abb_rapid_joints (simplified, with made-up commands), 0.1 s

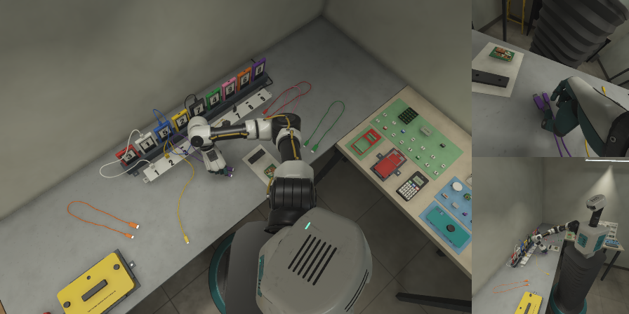R joints -11 58 105 91 -105 -98, 224 -406 33, -16 -8 -98, -48 88 0, 11, tips 18 29 107, 17 65 108, 7 43 74, -10 40 66, -21 39 59. Torso joints 423. Base. Camera 134 -4 1143, 3 -37 -93, -99 -11 1
MoveAbsJ [-10.5,58.1,105.1,90.7,-105.4,-98.4], v10, fine, tool0;
g_MoveTo 10.6;
Set_thumb [17.6,28.7,106.7];
Set_index [17.5,65.1,107.8];
Set_middle [6.6,43.4,74.1];
Set_ring [-9.9,40.3,65.8];
Set_little [-21.1,39.5,59.3];
Set_torso [423.1];
Set_base [0.0,0.0,0.0];

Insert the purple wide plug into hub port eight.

MoveAbsJ [-11.4,58.5,104.9,90.3,-105.6,-97.9], v100, fine, tool0;
g_MoveTo 10.7;
Set_thumb [17.5,27.9,106.5];
Set_index [17.4,64.9,107.8];
Set_middle [6.6,43.4,74.3];
Set_ring [-10.0,40.2,65.7];
Set_little [-21.4,39.6,58.5];
